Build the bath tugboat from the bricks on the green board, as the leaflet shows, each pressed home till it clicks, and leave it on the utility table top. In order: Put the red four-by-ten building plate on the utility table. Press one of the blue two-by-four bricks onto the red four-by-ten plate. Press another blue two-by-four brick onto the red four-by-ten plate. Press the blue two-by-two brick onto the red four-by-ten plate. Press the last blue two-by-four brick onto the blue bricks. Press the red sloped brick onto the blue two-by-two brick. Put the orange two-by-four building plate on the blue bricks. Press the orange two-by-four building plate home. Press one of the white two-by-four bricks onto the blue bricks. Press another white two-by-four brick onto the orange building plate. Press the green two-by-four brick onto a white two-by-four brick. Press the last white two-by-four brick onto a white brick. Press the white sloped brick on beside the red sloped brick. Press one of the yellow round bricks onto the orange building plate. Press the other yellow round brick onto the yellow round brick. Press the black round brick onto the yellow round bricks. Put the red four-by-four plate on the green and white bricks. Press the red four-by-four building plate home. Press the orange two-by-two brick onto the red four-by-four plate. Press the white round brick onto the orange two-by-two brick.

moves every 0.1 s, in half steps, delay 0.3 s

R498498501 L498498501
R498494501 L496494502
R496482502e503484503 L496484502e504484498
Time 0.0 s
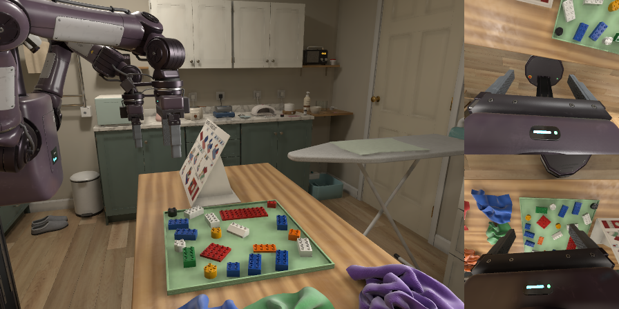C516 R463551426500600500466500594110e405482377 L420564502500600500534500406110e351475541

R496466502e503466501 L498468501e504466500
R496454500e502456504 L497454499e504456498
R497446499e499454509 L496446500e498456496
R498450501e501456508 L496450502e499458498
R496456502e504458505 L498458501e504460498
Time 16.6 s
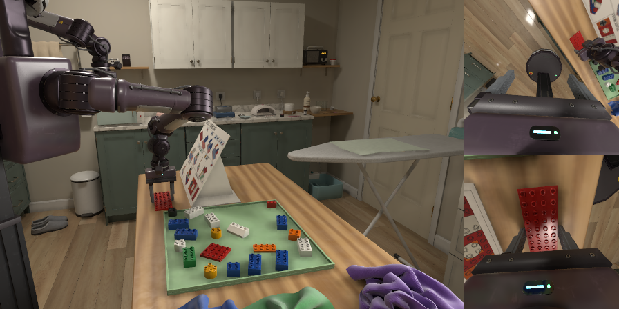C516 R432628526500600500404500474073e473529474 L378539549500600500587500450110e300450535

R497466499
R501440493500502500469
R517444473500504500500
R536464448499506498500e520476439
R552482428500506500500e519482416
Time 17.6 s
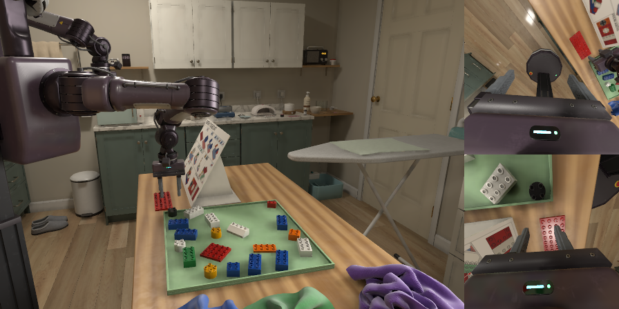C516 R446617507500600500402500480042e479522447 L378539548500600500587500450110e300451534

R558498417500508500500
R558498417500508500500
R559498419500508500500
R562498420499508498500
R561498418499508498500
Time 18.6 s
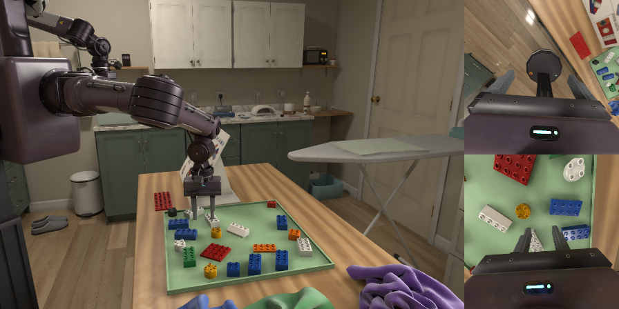C516 R480617462500600500400500495042e460520397 L378539549500600500587500450110e300451535

R559498419500508500500e478500479
R560498416499508498500e480502484
R561498418499508498500e488498492
R559498419500508500500e497498497
R555500425500508500500
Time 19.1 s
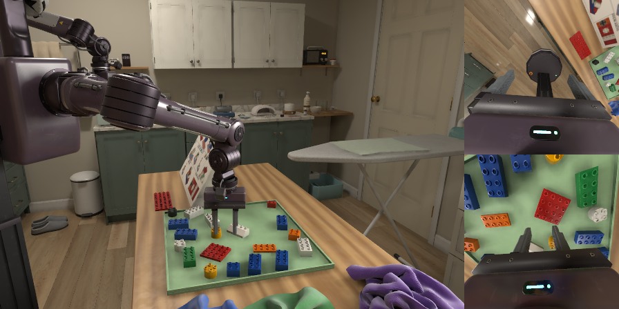C516 R497617440500600500400500503042e451519389 L378539549500600500587500450110e300451534

R547502432499508498500
R535508450499506498500
R522514469499504498500
R509510485
R500502496
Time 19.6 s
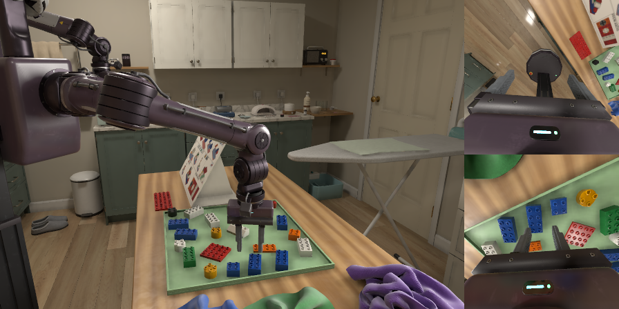C516 R512618421500600500401500510042e452518389 L378539549500600500587500450110e300451534

R497498499
hold
R497500499
R497514499
R497528499
R496526500
R497516499
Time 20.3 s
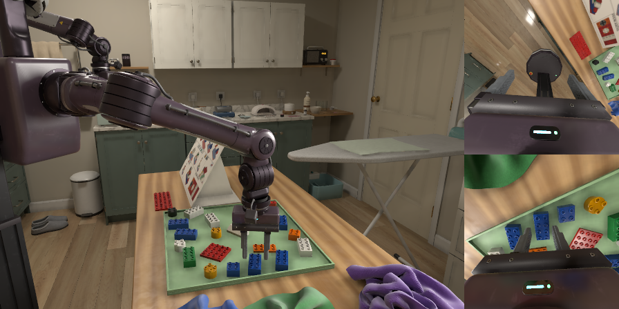C516 R513620419500600500401500511042e453518390 L378539549500600500587500450110e300451534

R497506499
hold
hold
R498498501500500500480
hold
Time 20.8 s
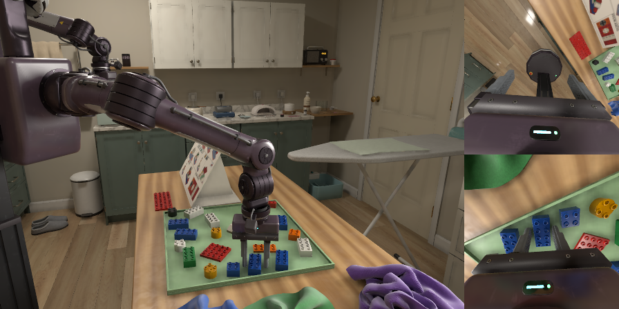C516 R513625419500600500401500511042e454519392 L378539549500600500587500450110e300451534

hold
hold
hold
hold
R497492499
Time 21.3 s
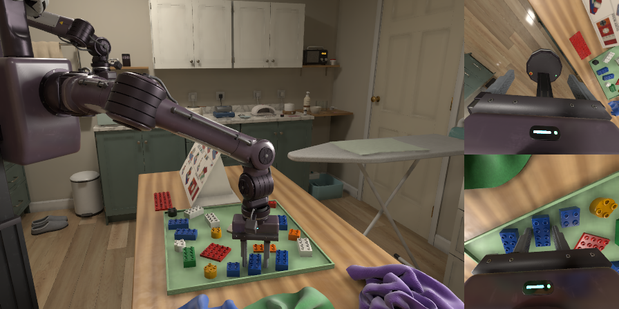C516 R513625419500600500401500511032e454519392 L378539549500600500587500450110e300451534

R497468499
R493446505e486500487
R475450528500498500500e483504485
R456466555500494500500e491490493
R444484574500492500500e501484502
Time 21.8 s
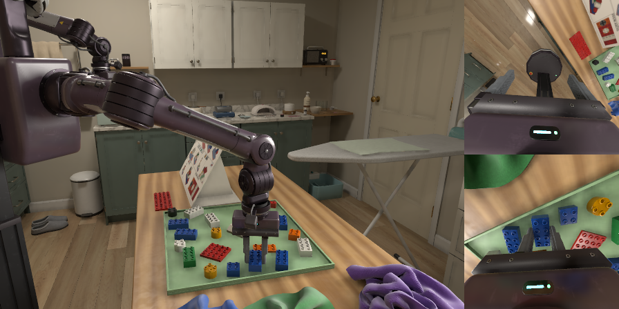C516 R513619419500600500401500511031e452518390 L378539549500600500587500450110e300451535

R437496583500490500500
R434500586501490502500
R434500586501492502500
R434500586500492500500
R434498586500492500500
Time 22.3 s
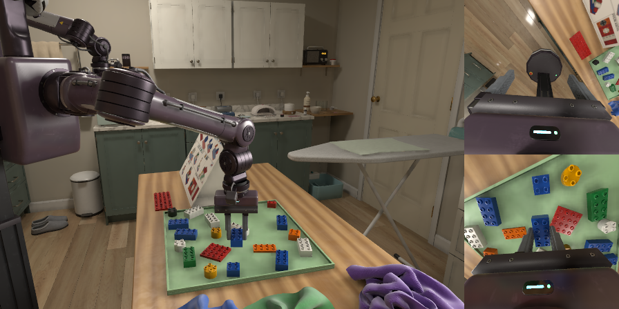C516 R498615439500600500400500503031e452517390 L378539549500600500587500450110e300451535

R434498586500492500500e536512533
R434500586500490500500
R434500585501490502500
R434500585501492502500
R434500586502492499500
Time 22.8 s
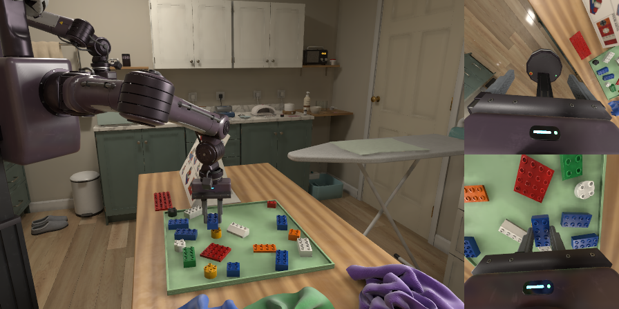C516 R481615463501600499400501495031e461519398 L378539549500600500587500450110e300451534

R434500586502492499500
R434500586500490500500
R434500586500490500500e543504606
R434500586500492500500e534502612
R436498586500492500500e525500615
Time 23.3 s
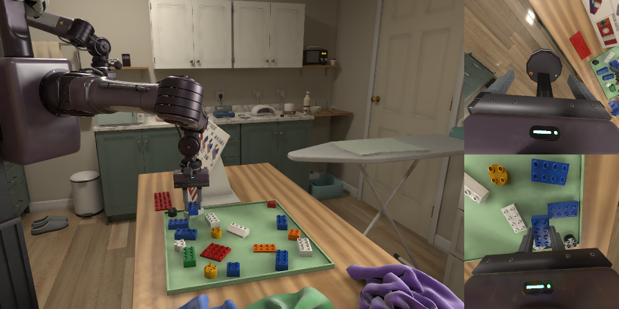C516 R463616487500600500401500487031e474522419 L378539549500600500587500450110e300451534

R434500585501490502500
R436498584502490499500
R438500580500492500500
R443504572500494500500
R457512553502494499500
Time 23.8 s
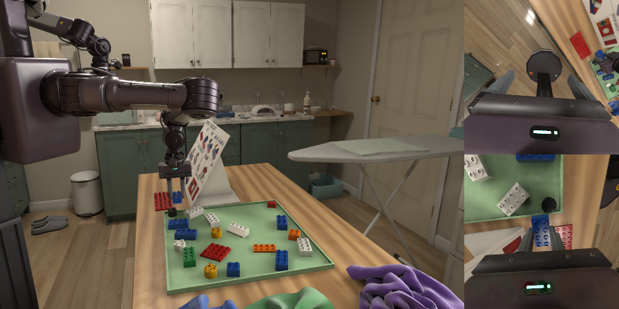C516 R446616511500600500402500478031e479523451 L378539549500600500587500450110e300451534

R473518533
R487522514501498502500
R496522502
R500516500
R499512498
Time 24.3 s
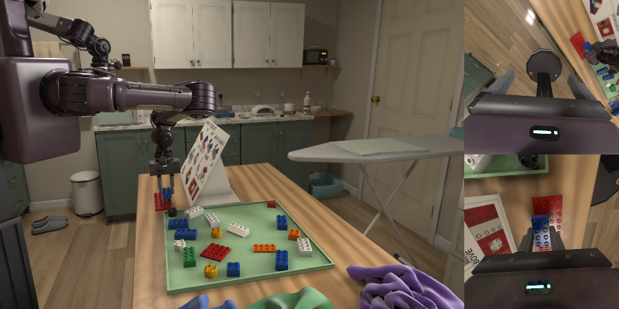C516 R436621524500600500403500474031e476526468 L378539549500600500587500450110e300451534

hold
hold
hold
R498502501
R498506501
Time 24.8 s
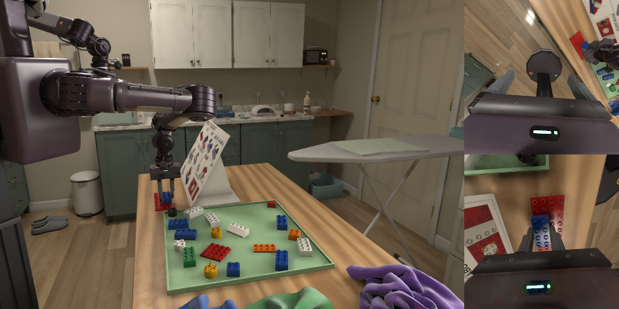C516 R436624524500600500403500474031e476528468 L378539549500600500587500450110e300451534

R497510499500502500500
R497512499
R497518499
R499524498
hold
hold
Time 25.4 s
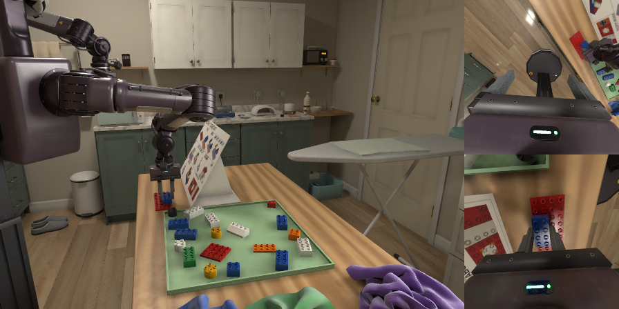C516 R436625524500600500403500474031e475528468 L378539548500600500587500450110e300451534

R499508498500500500510
R499500498
hold
R497498497
hold
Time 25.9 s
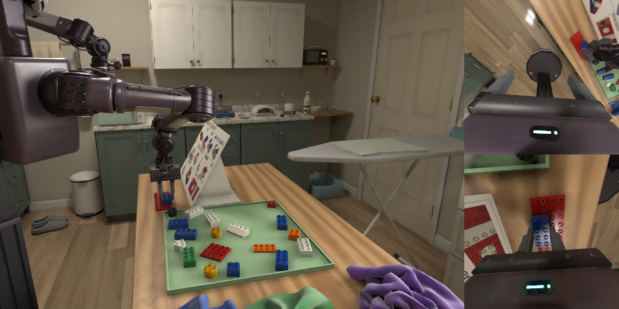C516 R437625524500600500403500474031e475529468 L378539549500600500587500450110e301451534

R497492497e500490504
R497476499
R502460495500500500534
R518458471500490500500
R535466444500478500500
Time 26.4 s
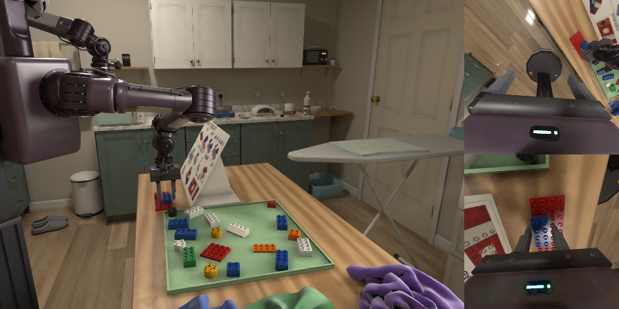C516 R436624524500600500403500474041e476527468 L378539549500600500587500450110e300451534

R551480424500472500500
R563494417500470500500
R572500419500468500500
R577500426499468498500
R580498433499468498500
